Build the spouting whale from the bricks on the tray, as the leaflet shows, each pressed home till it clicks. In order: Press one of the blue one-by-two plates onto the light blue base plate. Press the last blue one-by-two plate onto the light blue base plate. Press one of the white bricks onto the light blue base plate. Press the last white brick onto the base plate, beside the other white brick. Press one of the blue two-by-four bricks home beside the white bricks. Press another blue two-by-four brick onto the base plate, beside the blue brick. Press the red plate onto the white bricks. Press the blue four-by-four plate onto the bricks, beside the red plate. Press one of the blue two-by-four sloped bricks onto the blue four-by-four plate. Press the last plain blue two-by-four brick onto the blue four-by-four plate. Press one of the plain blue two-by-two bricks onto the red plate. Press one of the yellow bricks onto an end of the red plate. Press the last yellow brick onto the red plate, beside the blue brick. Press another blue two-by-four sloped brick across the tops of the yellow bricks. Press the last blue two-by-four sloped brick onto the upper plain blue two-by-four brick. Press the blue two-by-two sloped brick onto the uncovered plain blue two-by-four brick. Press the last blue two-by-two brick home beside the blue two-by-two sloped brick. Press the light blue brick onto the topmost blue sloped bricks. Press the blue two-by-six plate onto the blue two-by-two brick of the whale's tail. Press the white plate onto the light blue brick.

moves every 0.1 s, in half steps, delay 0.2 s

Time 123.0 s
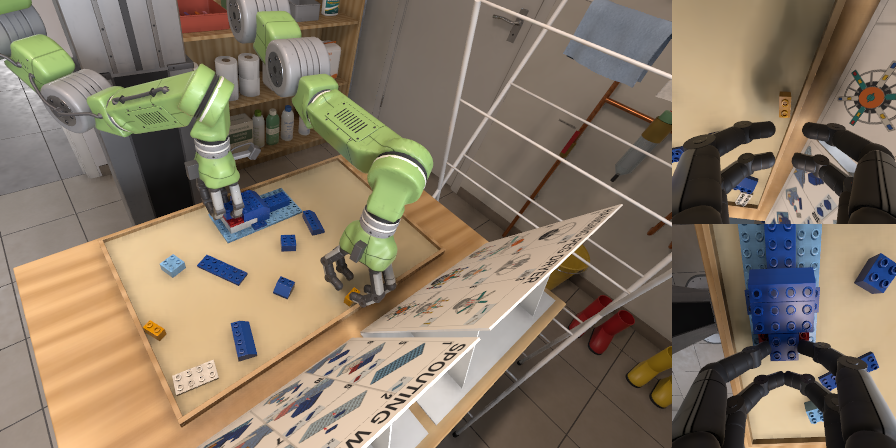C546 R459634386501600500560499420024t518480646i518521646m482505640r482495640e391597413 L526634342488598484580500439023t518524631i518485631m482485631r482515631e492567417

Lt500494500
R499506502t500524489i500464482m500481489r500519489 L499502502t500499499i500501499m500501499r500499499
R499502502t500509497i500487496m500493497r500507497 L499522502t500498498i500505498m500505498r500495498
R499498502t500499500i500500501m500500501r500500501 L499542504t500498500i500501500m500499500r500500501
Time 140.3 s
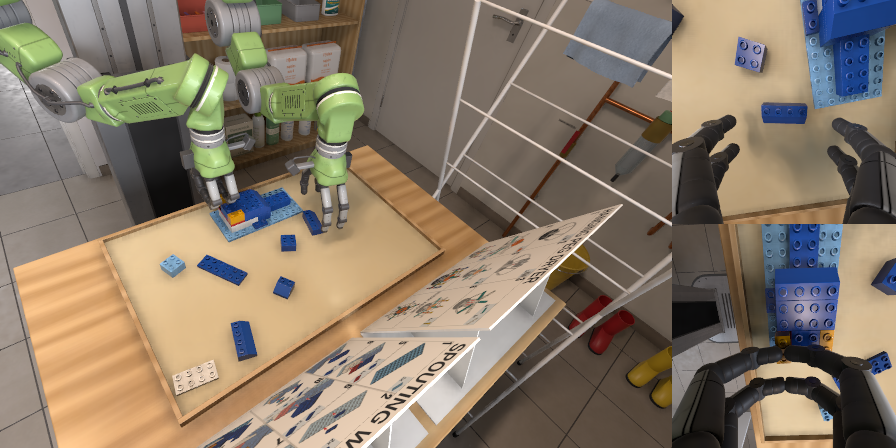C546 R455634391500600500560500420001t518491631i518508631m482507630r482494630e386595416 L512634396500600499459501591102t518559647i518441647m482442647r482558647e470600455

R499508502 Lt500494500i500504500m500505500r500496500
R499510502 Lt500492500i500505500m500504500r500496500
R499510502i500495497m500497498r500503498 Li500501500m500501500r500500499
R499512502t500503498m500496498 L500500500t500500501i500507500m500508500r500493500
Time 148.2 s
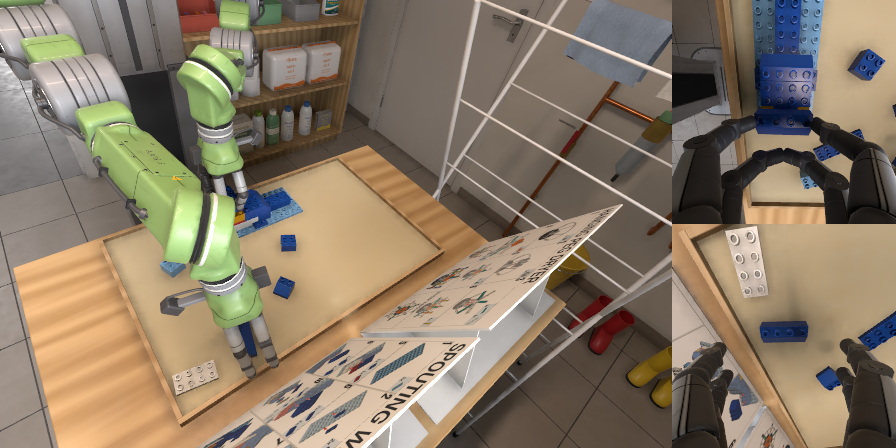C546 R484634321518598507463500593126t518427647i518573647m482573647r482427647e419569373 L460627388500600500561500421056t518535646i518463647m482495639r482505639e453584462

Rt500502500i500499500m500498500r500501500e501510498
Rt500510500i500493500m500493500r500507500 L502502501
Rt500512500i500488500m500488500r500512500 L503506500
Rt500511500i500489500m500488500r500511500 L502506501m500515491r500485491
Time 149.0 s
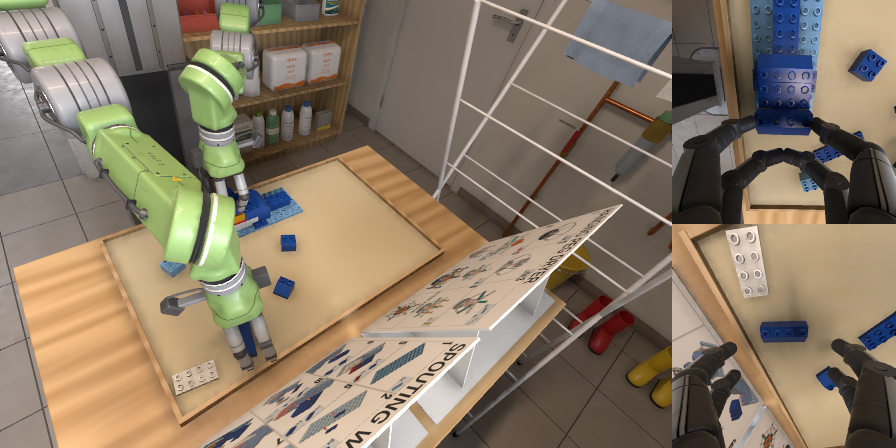C546 R484634321518598507463500593101t518442647i518559647m482557647r482442647e419571373 L461629387500600500561500421056t518535646i518463646m482495639r482505639e453585462

R499498502t500507500i500496500m500495500r500504500 L499510502
Rt500508500i500496500m500497500r500504500
Rt500507500i500496500
Rt500501500
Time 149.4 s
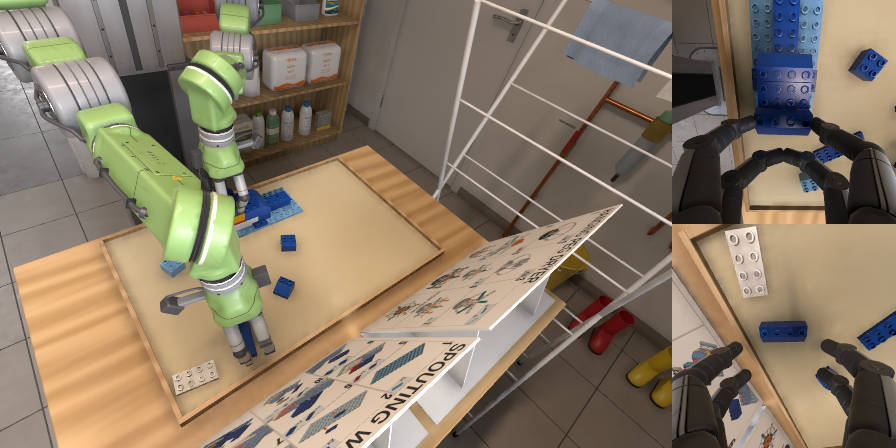C546 R484634322518598507463500593084t518449647i518549647m482547647r482452647e419571373 L461629387500600500561500421056t518535646i518463646m482495639r482505639e453585462

Rt500502500
Ri500495500m500493500r500506500 Lt500467490i500547482m500514493r500486493
R500512500i500499500m500499500r500501500 L500506503t500484497i500523495m500507497r500493497
R500530500t500506499i500490499m500490499r500510499 L500502503t500501500i500500501m500500501r500500501
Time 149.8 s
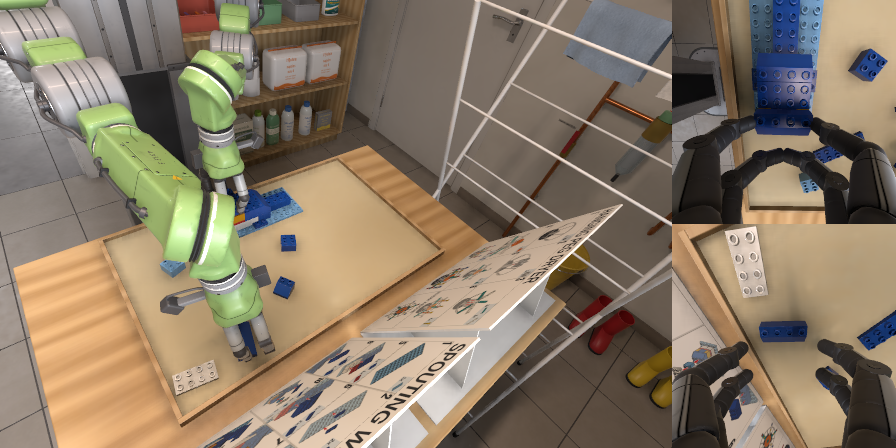C546 R484634322518598507463500593074t518454647i518545647m482544647r482455647e419571373 L461629387500600500561500421056t518535646i518462646m482495639r482505639e453585462

R502536501t500501500i500502500m500503500r500498500 L499500502i500499500m500499500r500501500
R500530503i500503500r500497500 L498498503t500502500i500499500m500499499r500501499
R499518502 L499496504t500502500i500499500m500498499r500502499
L499494504t500503500i500498500m500497500r500503500
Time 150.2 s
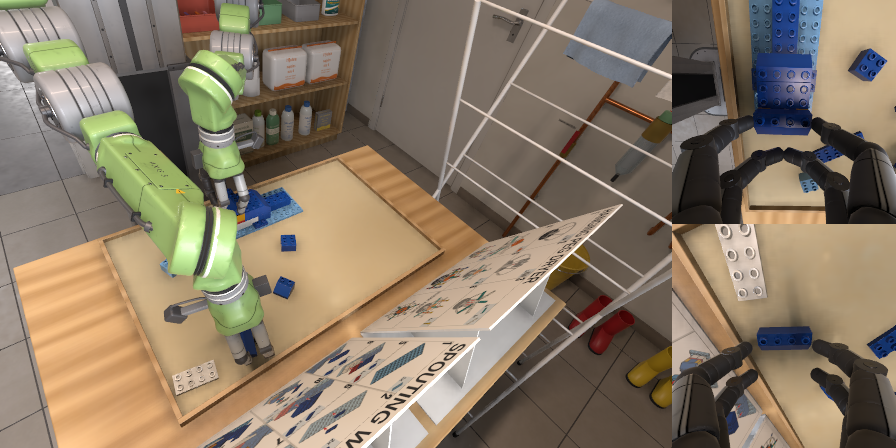C546 R484641321518598507463500593070t518456647i518543647m482543647r482457647e419573372 L461629387500600500561500421062t518537646i518459647m482493640r482507640e453585462

R498498503 L499482502t500509500i500492500m500480505r500520505
L499470502t500510500i500491500m500469507r500531507e502494491
L511472483t500506500i500494500m500471506r500529506e505496474
L526484457t500501500i500499500m500481502r500519502
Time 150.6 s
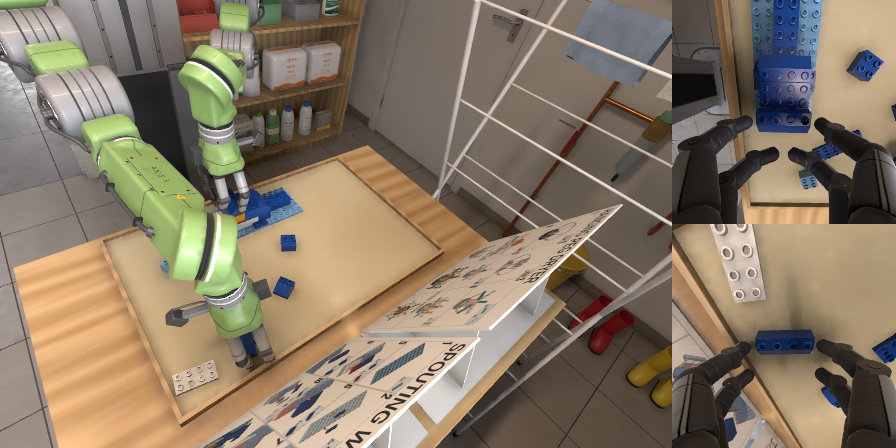C546 R484641321518598507463500593073t518456647i518545647m482545647r482455647e419573372 L461626388500600500561500421076t518545646i518453647m482476644r482524644e453584462

L528496454t500497500i500503499
L522506469i500504500m500496500r500504500
L510522487i500504500m500498500
L501538498m500498500e500518503
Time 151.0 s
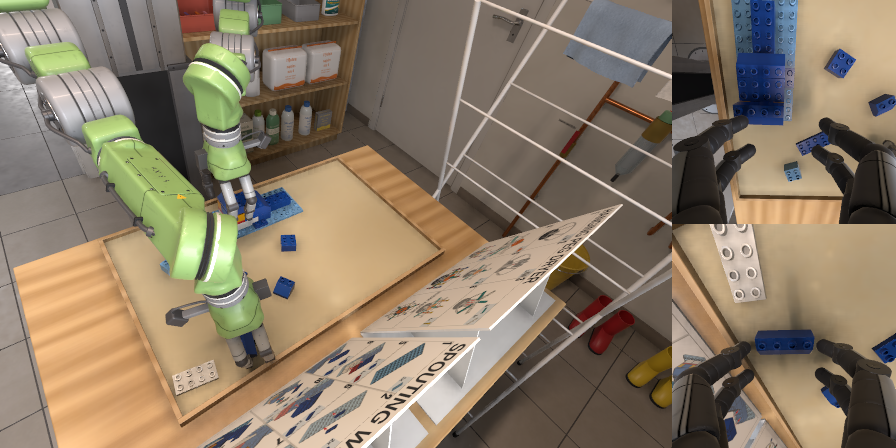C546 R484642321518598507463500593073t518456647i518545647m482545647r482455647e419574372 L466625379500600501561501421075t518545646i518454646m482458646r482542646e455583453

L499542504r500501500
L498544506
L499544504i500501503
hold
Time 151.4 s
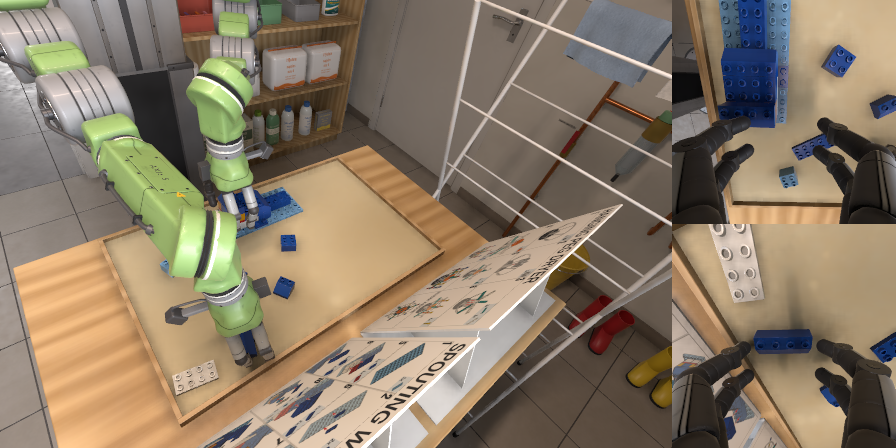C546 R484641322518598507463501593073t518456647i518545647m482545647r482455647e419574372 L466628379500600501561501421073t518545646i518456643m482456646r482543646e456584451

Li500501506
Li500501507
L500520507i500502508
L500498507i500503508
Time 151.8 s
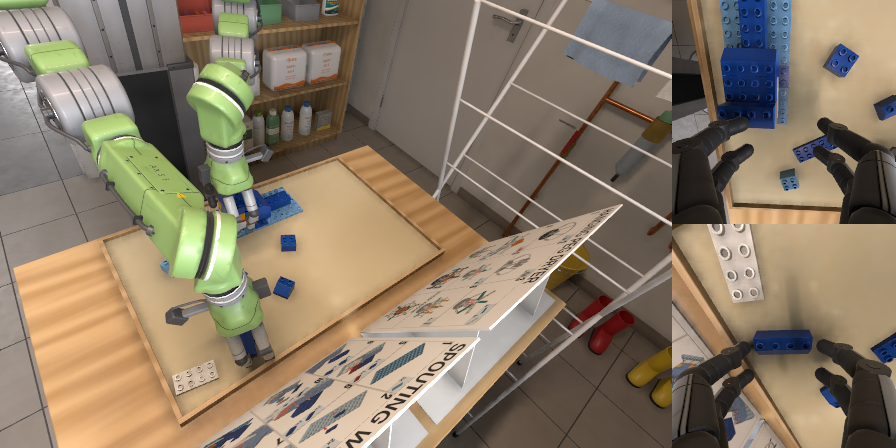C546 R484641322518598507463500593073t518456647i518545647m482545647r482455647e420573372 L466629378499600503561503421074t518545646i518454642m482456646r482544646e456583450

L501486506
L501480506
L499480504i500500501
Li500500498
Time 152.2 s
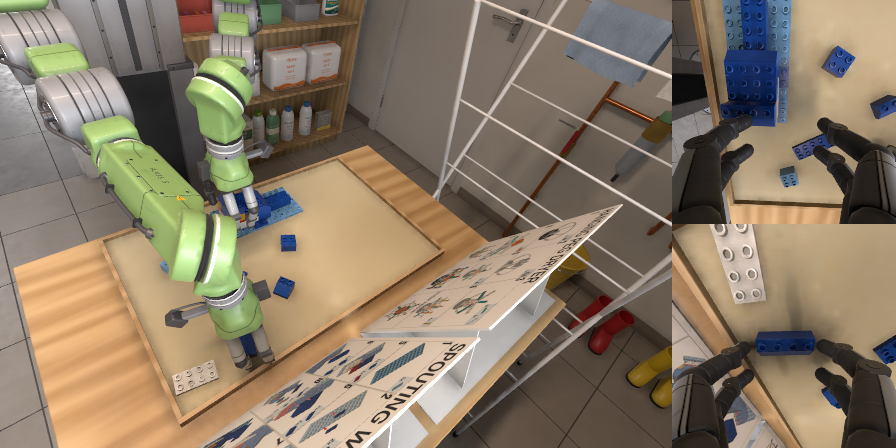C546 R484642321518598507463500593073t518456647i518545647m482545647r482455647e419574372 L466626378499600502561502421072t518544646i518457650m482456646r482544646e456582452

Li500499497
L499498502i500499497
hold
hold
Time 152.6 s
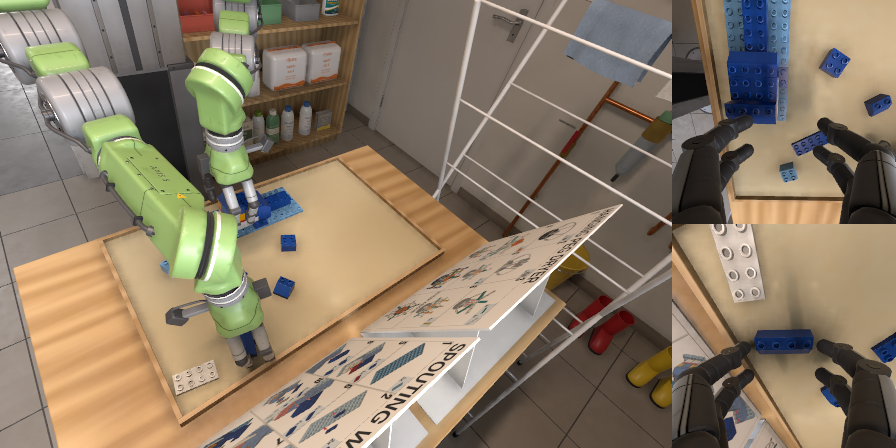C546 R484641321518598507463500593073t518456647i518545647m482545647r482455647e419574372 L466624379500600500561500421072t518544646i518457647m482456646r482544646e455582452

R499500502t500504500i500497500m500496500r500504500 L510496507498490499500t500496500i500503499m500504500r500496500
R499502502t500509500i500491500m500491500r500509500 L520492513498476499500t500490500i500509500m500510500r500490500
Rt500512500i500488500m500488500r500512500 L539492522500454500500t500488500i500512500m500512500r500488500
Rt500512500i500488500m500488500r500512500 L557492531500434500500t500489500i500512500m500511500r500489500
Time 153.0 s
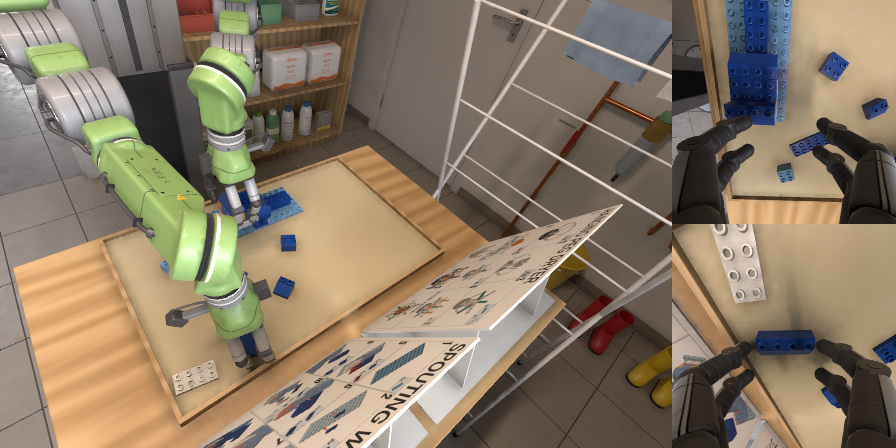C546 R484642321518598507463500593066t518459647i518542647m482542647r482459647e419574372 L468624380500600499567499426065t518540646i518459646m482460646r482540646e456583453

Rt500499500i500500499m500488500r500511500 L574494539500416500500t500492499i500512498m500512498r500488498
R499498504t500512497i500481496m500486496r500514496 L585496543502406501500t500499500i500501500m500501500r500499500
R499496504t500524493i500463489m500472490r500528490 L590500544502400501500t500496499i500506499m500505499r500495499e524506511
R499490504t500535487i500452481m500464482r500537482 L589502545500398500500t500486497i500518496m500517496r500482496e521502511
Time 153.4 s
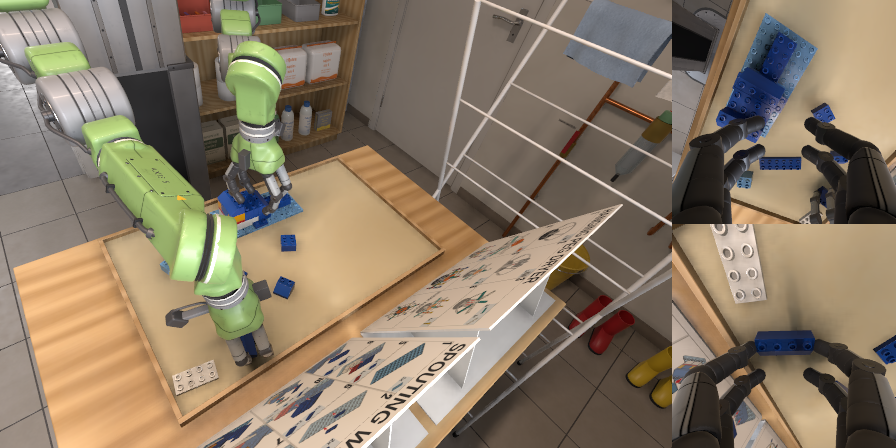C546 R484642321518598507463500593059t518463647i518538647m482526646r482474646e419574372 L483622387500600499597500476041t518529646i518472646m482472645r482527645e460584457

R496476515m500474487r500527487 L589504545500398500500t500497500i500504500m500504500r500496500e524502508
R494462528500498500500t500538486i500448478m500484492r500516492 L589504545501398498500t500504502i500494502m500495502r500506502
R490458553500494500500t500537487m500485494r500515493 L589504545501398498500t500508502
R486460577500490500500i500448479 L589506545501398498500
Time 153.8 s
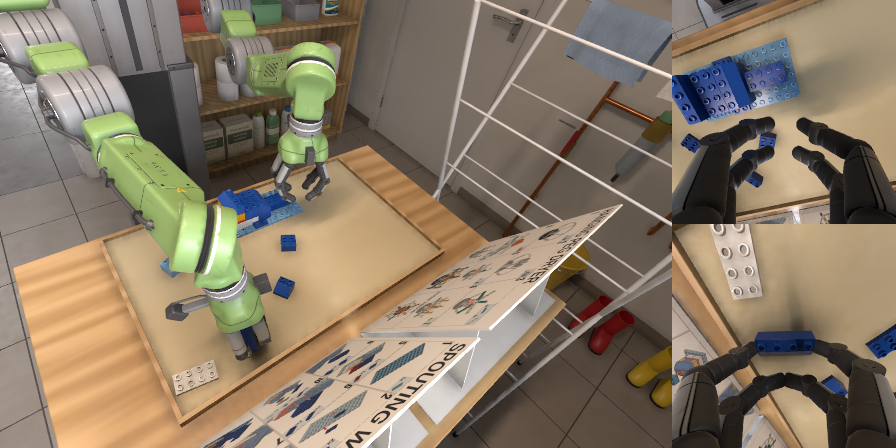C546 R484637324518598507462500593056t518466646i518538646m482506638r482495638e418574375 L503623396499600499586501551031t518525646i518478646m482478645r482522645e465586459

R482462599500490500500 L589508545501398498500
R481462614502488501500m500484491r500516491e465512569 L586510546500400500500
R480464621502488501500e466504567 L578510540500410500500m500499500
R480466621502488501500 L566510533501424498500
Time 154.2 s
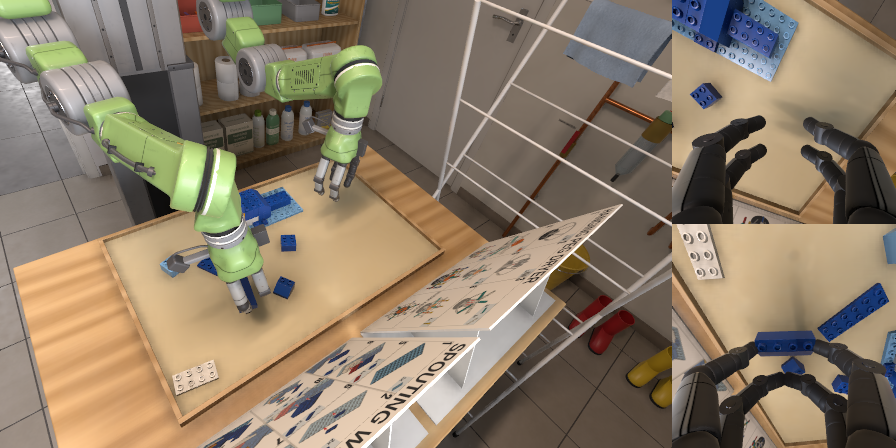C546 R481629344518598508456501590056t518466646i518538646m482505639r482495639e411578388 L523625406499600499527501596041t518529647i518471647m482472647r482529647e472590458

R479468620503486502500t501536488i500449480m500485492r500515492 L545512524501448498500
R480470618503486502500 L525510514500468497500
R478480617502488501500e467516550 L511506506500486497500
R479488615502488501500t500535488i500450480m500486492r500514492e469526547
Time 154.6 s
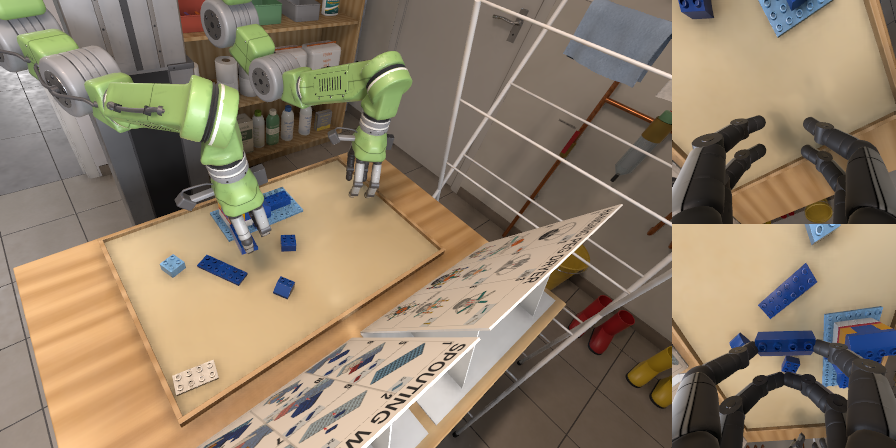C546 R477622369517598509448501585056t519466646i518538646m482505639r482495639e402579402 L534628411499600500485500599041t518529647i518471647m482471647r482529647e478593458

R481498607502488501500 L496498502500500500500
R483504591502490501500t499534488i500451481m500487493
R488508564503492502500
R492508540
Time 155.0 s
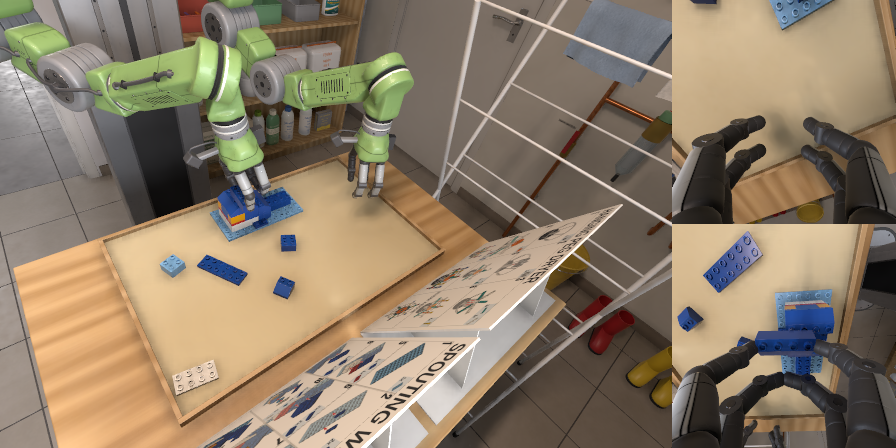C546 R473621392516598510441501581056t519466646i518538646m482505639r482494639e395584412 L534628412500600499483500599041t518529647i518471647m482471647r482529647e479593458

Rm500488493r500513493
R496502505
hold
R496500502 L497498500
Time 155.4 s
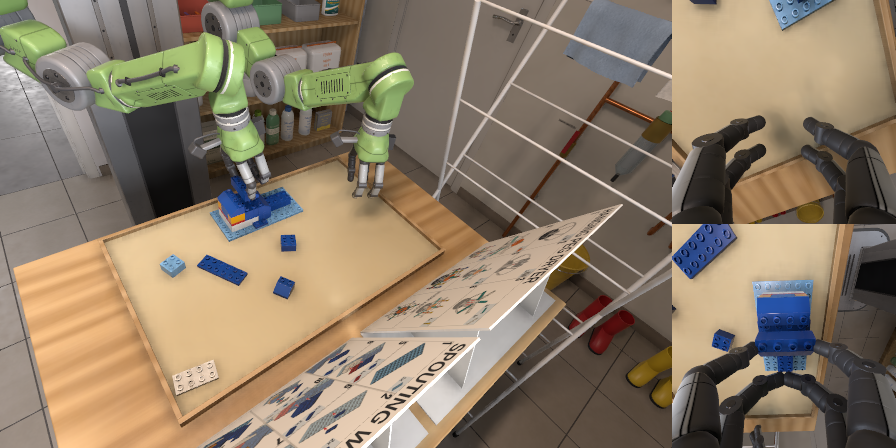C546 R473622397515598512440500580056t518466646i518538646m482505639r482494639e394585413 L534628412500600500483500599041t518529647i518471647m482471647r482529647e479593458

hold
hold
hold
R497500500
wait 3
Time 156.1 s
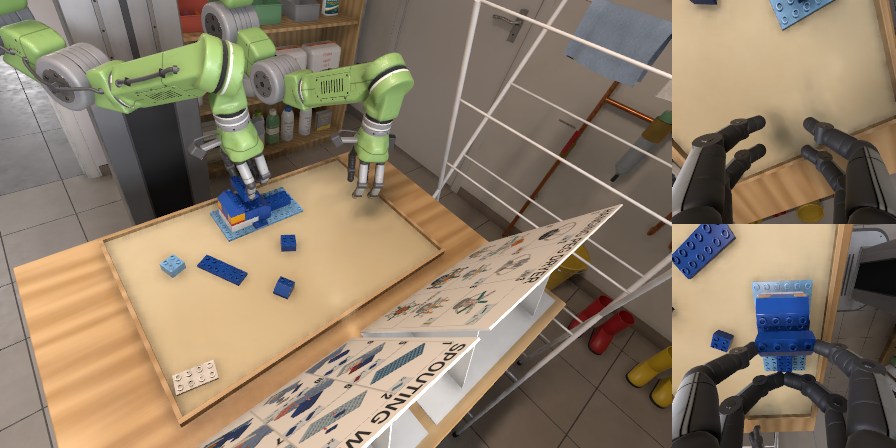C546 R472622397515598512440500580056t518466646i518538646m482505639r482494639e393585413 L534628411500600499483500599041t518529647i518471647m482471647r482529647e479593458

R498512499
R500524497
R498526496
R497522498
R496516499
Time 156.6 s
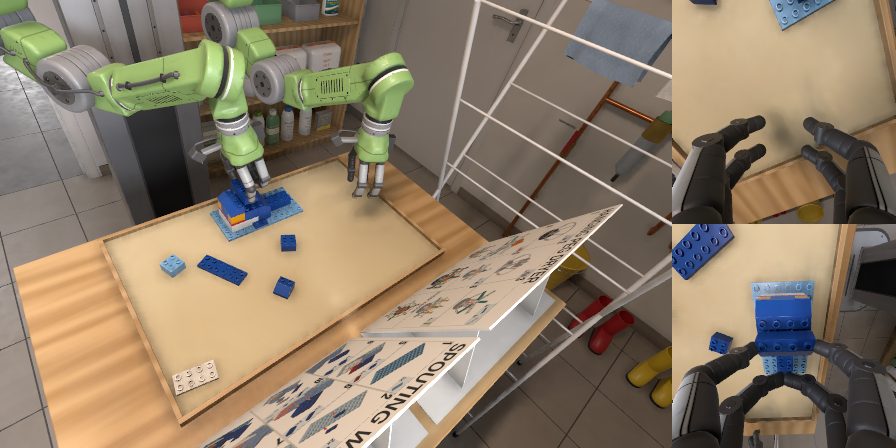C546 R472626396515598512440499580056t518466646i518538646m482505639r482494639e393587413 L534628411500600499483500599041t518529647i518471647m482471647r482529647e479593458

R496508499
R497506500
R497506500
R497508500
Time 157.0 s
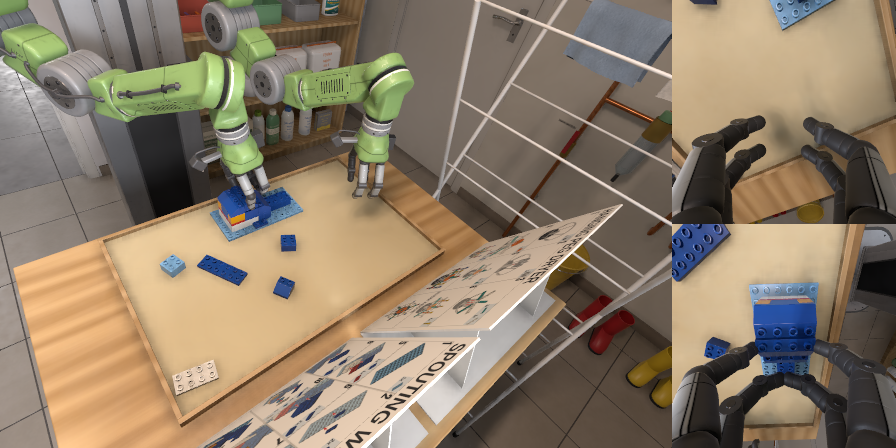C546 R472628396515598512440500580056t518466646i518538646m482505639r482494639e393588413 L534628411500600499483500599041t518529647i518471647m482471647r482529647e479593458

R497510500
hold
hold
R497506500t501517496i499473495m500494497r500507497
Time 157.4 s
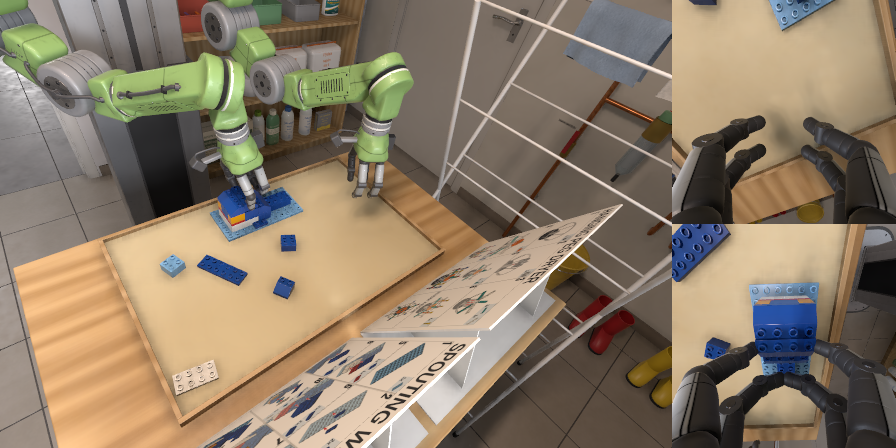C546 R472629396515598512440500580056t518466646i518539646m482505639r482494639e393588413 L534628412500600499483501599041t518529647i518471647m482471647r482529647e479593458

R497502500t500499500i500499500m500499500r500501500
R497502500i500501500m500501500r500499500
R497500500t500499500i500501500m500501500r500499500
R497496500t500499500i500501500m500502500r500498500
R496490502t500498500i500501500m500502500r500498500
R496478502t500491500i500508500m500516504r500483504
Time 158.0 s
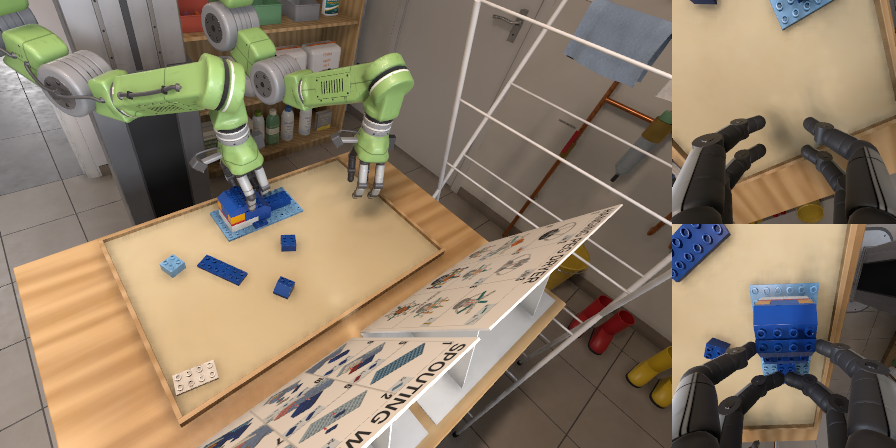C546 R472629396515598512440500580062t518463646i518542647m482508640r482492640e393588413 L534628411500600500483500599041t518529647i518471647m482471647r482529647e479593458

R501468498t500488500i500511500m500529506r500470506
R519474479t501492500i500508500m500530505r500470505
R535488461t501498500i500502500m500521503r500479502
R534500463t500502500i500498500m500511501
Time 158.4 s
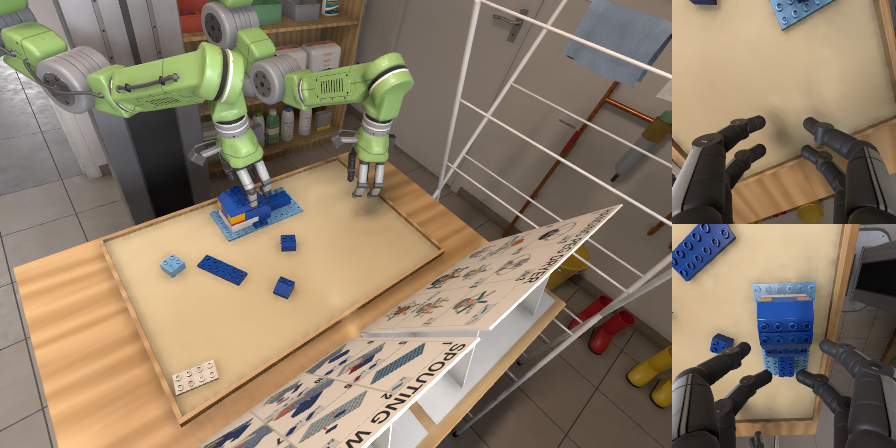C546 R474624394515598512440500580082t518453646i518551647m482532646r482467646e395585412 L534628412500600499483501599041t518529647i518471647m482471647r482529647e479593458

R521510476t500503500i500496500m500505500r500495500
R506526489i500495500m500503500
R498538499i500495500
R493544502t500501500
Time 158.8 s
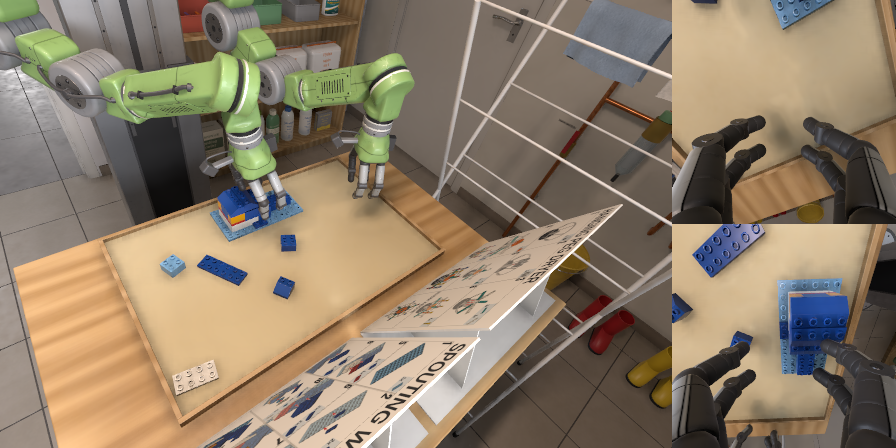C546 R479626388515598512440499580077t518455646i518549646m482543646r482457646e401585409 L534628411500600500483500599041t518529647i518471647m482471647r482529647e478593458

R494550501i500494501
R496548499497500498500i500495503
Ri500494505
Ri500493507
